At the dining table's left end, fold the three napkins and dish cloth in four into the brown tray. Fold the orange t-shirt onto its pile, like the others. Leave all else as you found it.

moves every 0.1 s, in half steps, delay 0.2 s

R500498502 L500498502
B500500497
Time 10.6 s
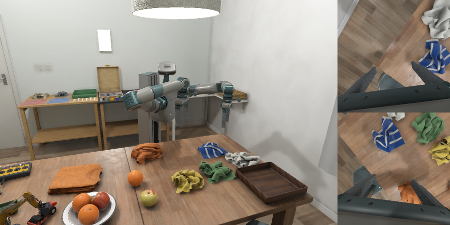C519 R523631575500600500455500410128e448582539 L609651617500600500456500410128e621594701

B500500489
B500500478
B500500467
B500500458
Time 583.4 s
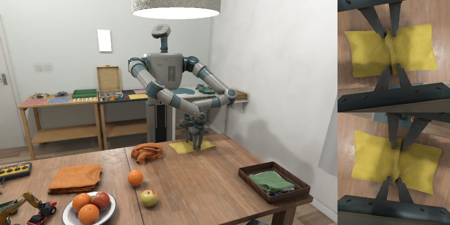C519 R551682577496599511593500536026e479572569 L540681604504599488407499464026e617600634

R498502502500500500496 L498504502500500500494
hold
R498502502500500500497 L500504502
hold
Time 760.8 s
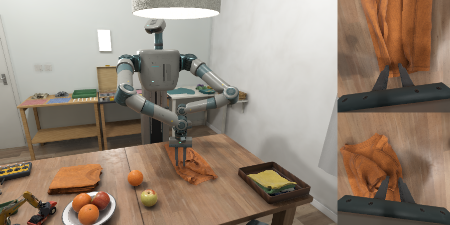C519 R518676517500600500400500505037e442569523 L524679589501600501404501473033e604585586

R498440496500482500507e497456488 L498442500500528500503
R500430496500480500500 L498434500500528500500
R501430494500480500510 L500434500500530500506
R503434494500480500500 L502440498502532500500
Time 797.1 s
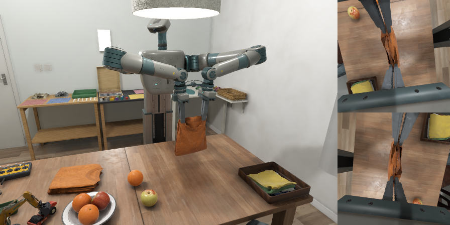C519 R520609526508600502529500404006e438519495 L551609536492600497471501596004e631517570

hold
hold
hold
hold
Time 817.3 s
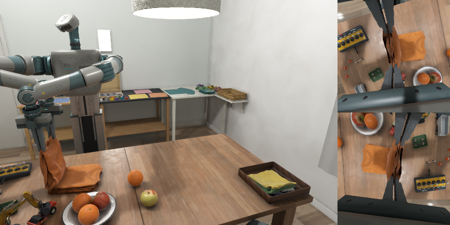C519 R347624499502600491401500483005e271526479 L352624466499600508598500517004e419537512

R517528506499500508500 L520528504499502508500
R522528504497500510500 L523530507499500510500
R524528505497500510500 L523528507499500510500
R525528507497500510500 L525526507499500510500
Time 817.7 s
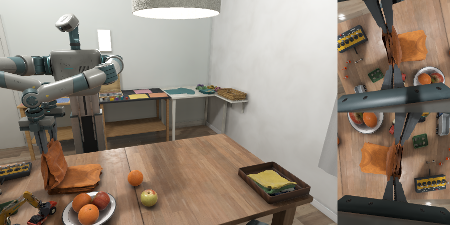C519 R350629499497600491402495483005e277529477 L355629467494600508598505517004e424541513

R527526507499502508500e557512494 L525524507499500510500
R529524509499500508500e561516497 L529526509497500508500
R531524510497500508500e559514497 L531524508497500508500
R533524510497500508500 L533524510499502508500
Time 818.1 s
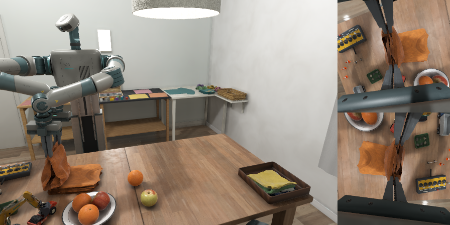C519 R354634500491599490402490483005e288531476 L360634467489599507598510517004e431545514

R533522508497500508500 L533522510499502510500
R533524508499500508500 L533522510499500510500
R531524510499500508500 L531522508497500508500
R531524510497500508500 L531524508497500508500
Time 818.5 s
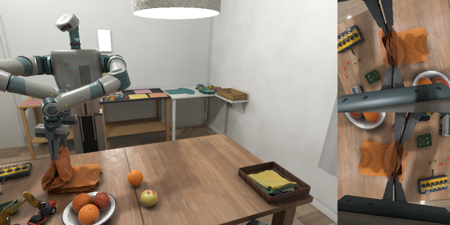C519 R359638501487599489403486483005e298535476 L365637468484599507598515517004e439548517

R529522507497500508500 L531524508499500508500
R529522507497500508500 L529522507499500508500
R529522507499500508500 L529522507499500508500e532520516
R529522507499500508500 L529524509497500508500e532518516
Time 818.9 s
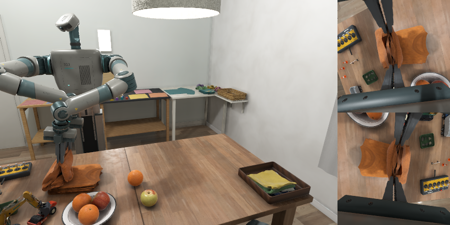C519 R365642502482598488403481483005e308538477 L370642469479598506597519517004e446552520

R529522507497500508500 L529522507497500508500
R529522507497500508500 L529520507499500508500
R527522509497500508500 L529522507499500508500
R527522509499500508500 L527522507499500508500
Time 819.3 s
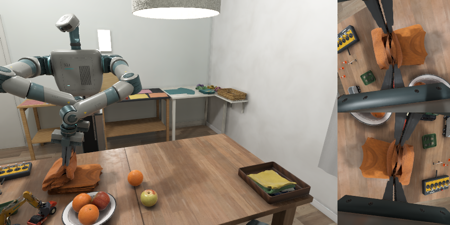C519 R371647503477596487405475483005e317542479 L376647470474597505596525516004e452555523

R527520507499500506500 L527522507497500508500
R527520507497500506500e545516515 L527520507497500508500
R527520507497500506500 L529520507499500508500
R527520507497500506500 L527520509499500508500
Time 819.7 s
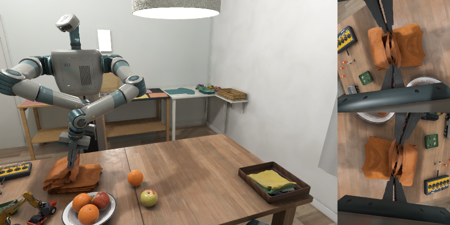C519 R376651504473595486406471483005e325546481 L381651471470595504594529516004e457559526

R527520507499500508500 L527518507499500506500
R527520507499500508500 L525520507497500506500
R525520507 L525518507497500506500
R525518507497500506500 L525518507497500508500
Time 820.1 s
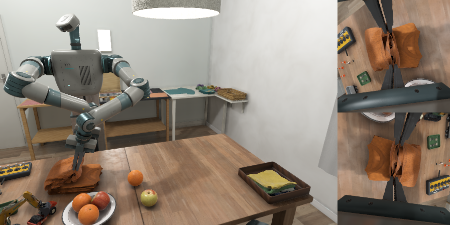C519 R380654505469594486407467483005e333549484 L386654472466594503593533516004e462563530

R525518507497500506500 L525518507499500508500
R523516507497500506500 L525518507499500506500
R517512506 L518512504
R508504503500500502500 L508504503
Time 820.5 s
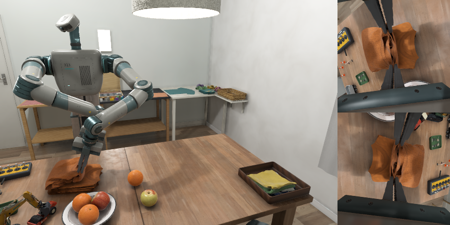C519 R385658506465593485409463484005e340553488 L391658473462593503592537516004e466567534

hold
hold
hold
hold
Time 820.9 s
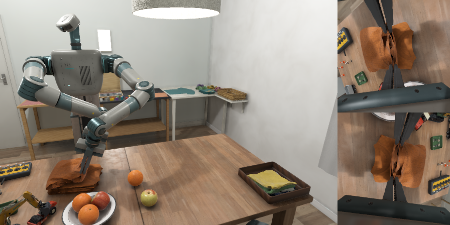C519 R386659506465592485409463484005e341554489 L392659473462592503591537516004e467567535

hold
R496498500 L496498502e494498495
L494498501e494498495
R494498499 Le494498495
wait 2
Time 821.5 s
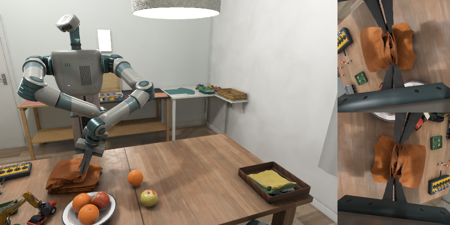C519 R386659505465592485409463484005e341554489 L392659473462592503591537516004e467566534

hold
hold
R506502503500500502500 L506502503500500504500
R513506506500500504500 L514504504
R519510506497500506500 L520508504497500506500
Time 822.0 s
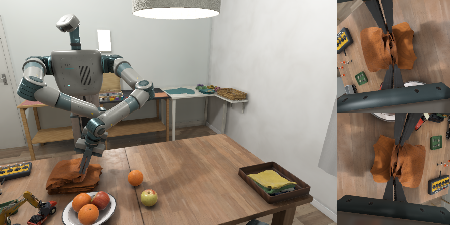C519 R386659505464592485409462484005e341554489 L392659473461592503591538516004e467566534

R521510506497500506500 L519510506497500506500
R521510506497500506500 L519512506499500506500
R519512506 L519512506499500506500
R517512506498500504500 L518512504499500506500
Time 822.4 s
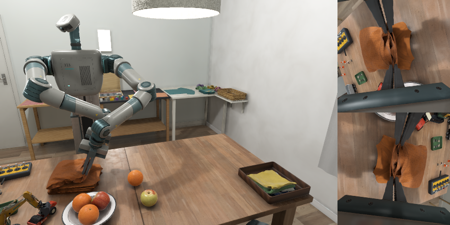C519 R390661506461591484410459484005e346557492 L395661474458591502590541516004e470569537

R515514506497500506500 L518514504497500506500
R517514506e520534522 L518514504497500506500
R517516506500500504500e516540522 L517514506
R518516504500500504500e516536522 L517516506500500504500
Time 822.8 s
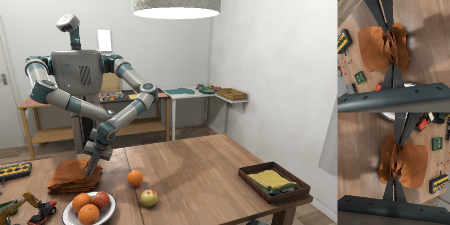C519 R393663507458589483412456485005e351560496 L399663474455589501588544515004e472572540

R516518504 L515518506500500504500
R516518504498500504500 L516518504500500504500
R514518504e517534524 L516516504
R510512503 L510512503500500502500
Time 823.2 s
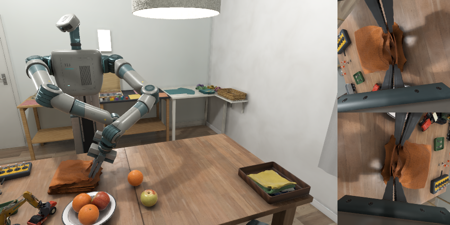C519 R397667507456588483413453485005e354566500 L403667475453588501587547515004e473575543

R504506502500500500500
L500500502
hold
hold
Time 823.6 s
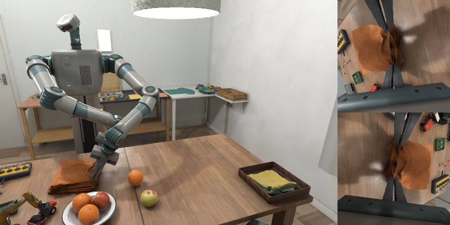C519 R398668508455588483413453485005e355569502 L404668475452588501587547515004e473576543

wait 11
R502498502 L502496502
R508496505500500500510 L508494505498500498510
R509494505502500498504 L511494505498500498506
R509494505500500496503 L509494505498500498504
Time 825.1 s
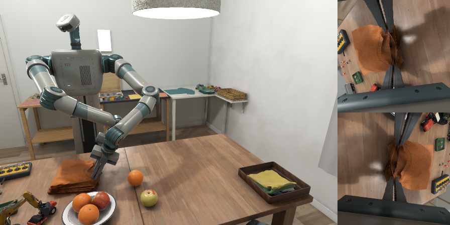C519 R399668508455588483413453485010e356569502 L404668475452588501587547515007e474576544

R508496503500500496500 L508496505500500496500
R508496503500500496509 L506496503500500496518
R508496503500500496500 L508496503500500496500
R508496503500500496500 L510496503500500496500
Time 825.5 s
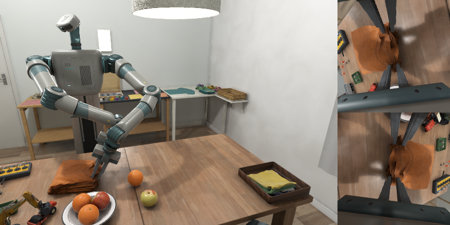C519 R401668508457589484412454485028e356569502 L406668476454589500588546515028e475574544

R510498503501500492500 L512498503501500492500
R512500503501500490500 L512500503503500490500
R514502504503500488500 L514502504503500488500
R516504504504500486500 L516502504504500486500e492484485
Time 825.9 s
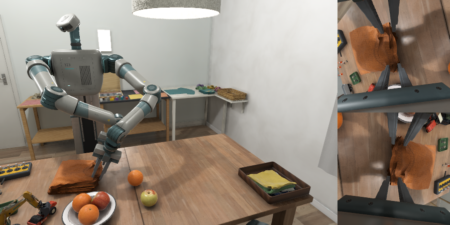C519 R403668509460590484411458485028e355568501 L409668476457590501589542515028e476573544

R518504504504500486500 L517502506502500486500e494482485
R519504506502500486500 L517502506502500486500
R519502506501500488500 L519502506501500488500
R519502506501500488500 L519500506501500488500
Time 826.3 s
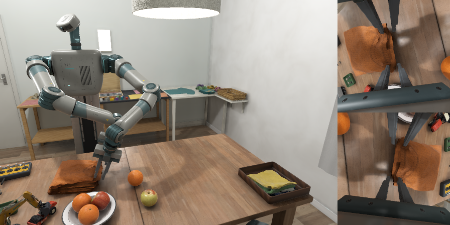C519 R406669509468594486408466484028e353569500 L412669476465593502592535516028e475570542

R522500504501500490500 L521502506503500490500
R521500506501500490500 L521500506503500490500
R519500506501500490500 L522500504501500490500
R517496506501500490500 L518496504501500490500
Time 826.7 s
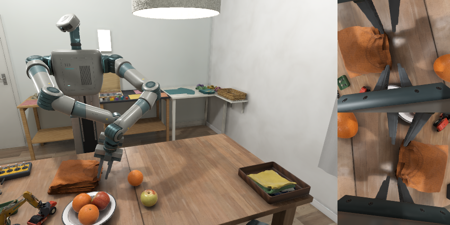C519 R410669510474595487406472484028e353569500 L416669477470595504594529516028e475568542

R514482504503500490500 L513482506501500488500
R510464503503500488500e490478483 L509464505501500488500
R506442501501500488500e483460474 L506440503501500488500
R506424503501500488500e475450469 L506424503503500488500
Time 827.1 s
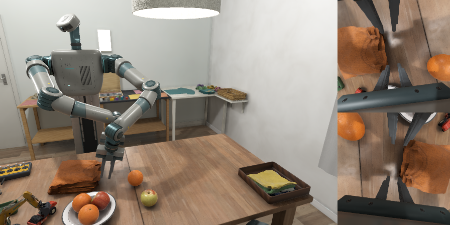C519 R413668510478597488404476483028e352568498 L419668478476597504596523516028e476565541

R502412502504500486500e472450467 L502412502504500486500
R498406502504500484500e458444461 L500406504504500484500
R494400501504500482500 L494400501504500482500
R488394501504500480500 L488394501504500480500e479426471
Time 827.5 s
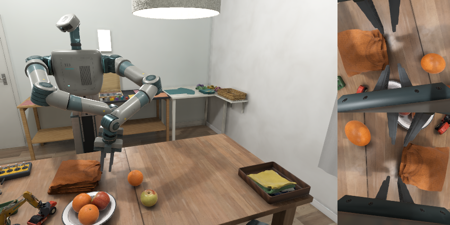C519 R414655511486598489403484483028e346558492 L420655478483598505597516517028e477555539

R482386498504500482500 L482386500504500480500e473418469
R480386498504500482500 L480386500504500482500
R484418498 L486418500504500486500
L492456501
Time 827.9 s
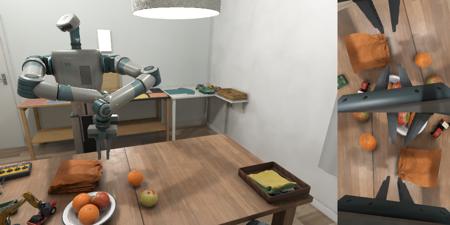C519 R413636510498600491402496483028e336547485 L418636478494600507598504517028e474541535

R498488502
R500498500500500500500
R500498502
hold
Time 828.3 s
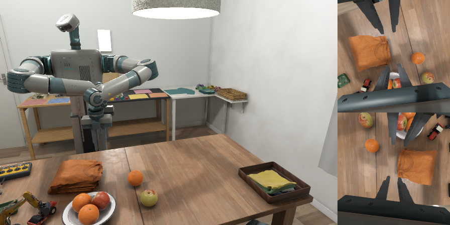C519 R411629510501600492402500483028e333544484 L417628478499600508599500517028e472537533

hold
hold
hold
hold
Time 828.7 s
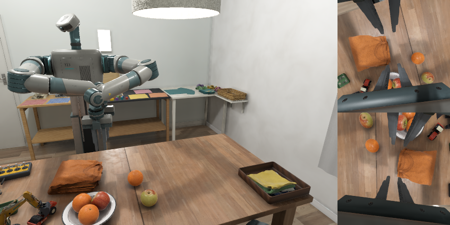C519 R411628510502600492402500483028e333544484 L417628478499600508599500517028e472537533

R496498502
R496498502
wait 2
R478540498500500500494 L474538497500500500494
R460580496500500500488 L453580491500500500487
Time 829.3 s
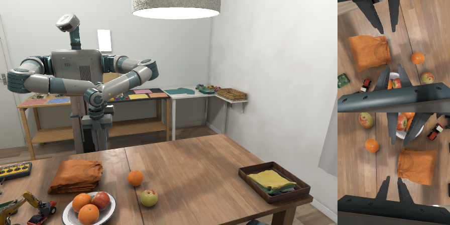C519 R411628510501600492402500483028e333544484 L417628478499600508599500517028e472537533

R447608492e463566492 L437608487e440570465
R447606490500500500494e462562494 L435606485500500500494e437568467
R453598493e466558498 L443596488e443564471
R460588497498500500497e470556501 L453588493e448562478
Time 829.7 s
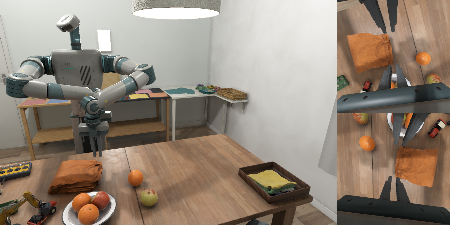C519 R404644508501600492402500483009e328553483 L408644475499600509599500517008e464547528

R470574499e477550503 L464574494
R478562500e483540504 L474562495
R488550499e489532505 L484550498
R492542499e495528506 L492542501498500502503
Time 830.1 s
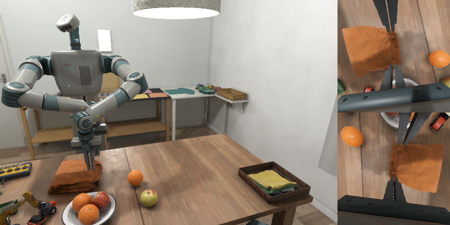C519 R399657508501600491402500483003e324562483 L402657474499600509599500517008e456557525

R496536502e497524506 L496536500498500500503
R498532502 L498532500498500500495
R500528502 L496528502
R498524502 L498522502
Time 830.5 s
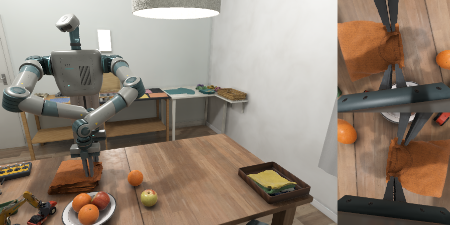C519 R397665508501600491402500483003e323567484 L401665473498600509599500517003e453562525

R498516502 L498516502
R500510500 L500510502
hold
R500502502
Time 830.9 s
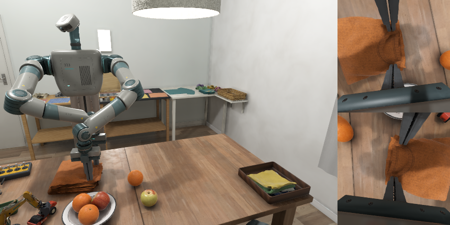C519 R397669508501600491402500483003e324569485 L400669473498600508599500517003e452564525

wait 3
R498500502500502498500 L500504502
R500500504 L500506502
R499500508 L500506502
R499500510 L500504500
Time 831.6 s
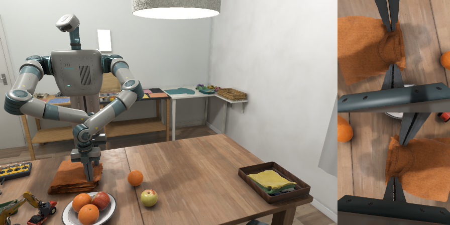C519 R397670508502600491401500483003e323569485 L400670474498600508599500517003e452565525

R496502514
R496502516
R496502518
R496500518502500500500
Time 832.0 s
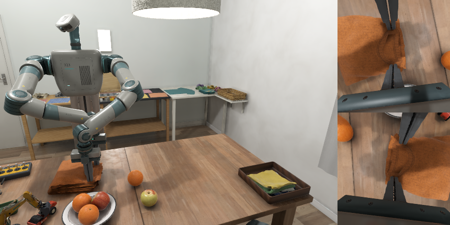C519 R397670509502600491401500483003e323570485 L400670473498600508599500517003e452565525

R496500516
R496500514
R497498512 L500502500
R497496510
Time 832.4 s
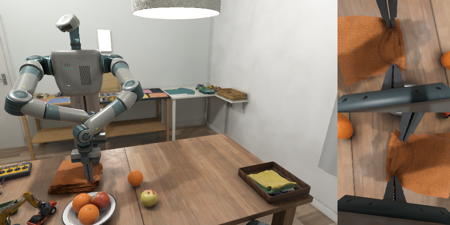C519 R397670511502600491401500484003e323571486 L400670473498600508599500517003e452565525

R497492506 L500498500
R498486504 L500494500
R496476502 L498482500
R492466499e497476492 L496470502
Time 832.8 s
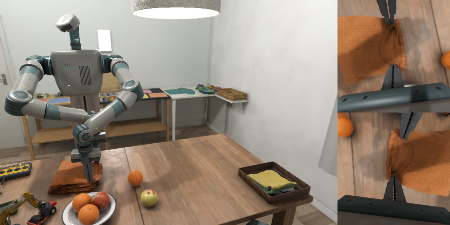C519 R396669512502600492401500483003e323570486 L400670473498600508599500517003e452565525

R486458496e489468487 L490452501
R481452494e482464484 L484444502
R474456495 L478444500
R469462490500500500510 L474454499502500500510
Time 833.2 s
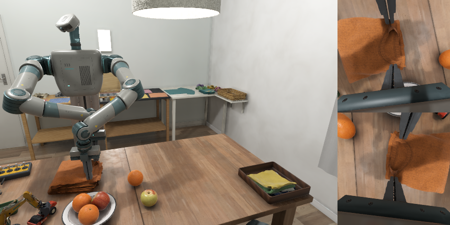C519 R395662512502600492401500484003e321565483 L399663473498600508599500517003e453560524

R463476490 L466468498
R457484487500500500511 L460482497500500500516
R447492486 L448490496e462498484
R436494483500500500510 L438494495500500500511e448500478
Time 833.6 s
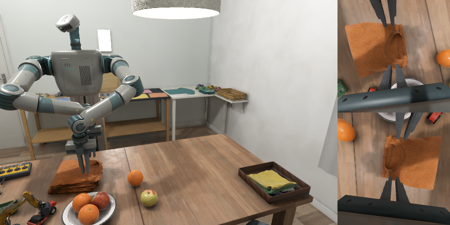C519 R390658510502600492401501484024e315562481 L395657473498600509599500517024e451557523

R424496479 L426494492
R414496476500500500511e417484487 L417494489500500500510
R404496475e407484489 L407496487
R404498475e408484494 L409496488
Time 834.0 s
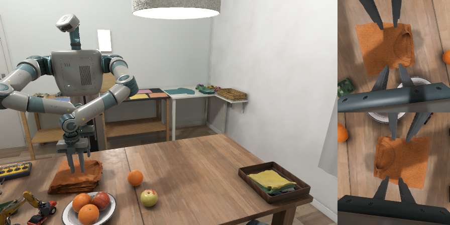C519 R376657506502600492401501483045e303560479 L382656471498600509599500517045e441557519

R432498482 L434498493
L466496498
R492498499 L492498501
hold
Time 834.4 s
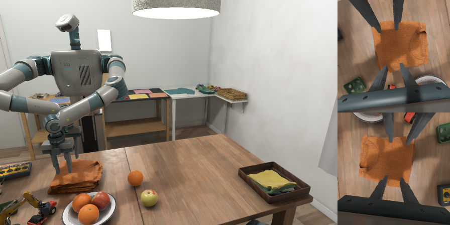C519 R363656503503600492401501483045e290557478 L369656469499600509599500517045e430558516

hold
hold
hold
hold
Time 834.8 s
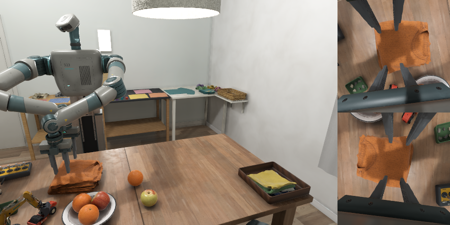C519 R363656503502600492401501483045e289557478 L369656469498600509599500517045e430558516

hold
R504498502
hold
hold
